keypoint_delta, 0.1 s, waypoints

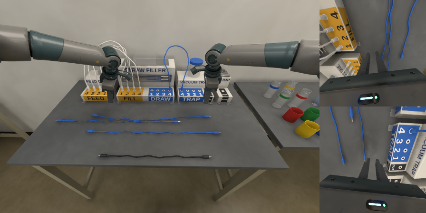R 256 462 544, 10 99 9, 13 -10 99, 22. L -272 459 548, -28 95 15, 0 15 -99, 22. Base. Camera 569, 0 69 73, 100 0 0

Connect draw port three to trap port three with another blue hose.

R486515487552487485544493487 L465520484444476492456484492 B500501500
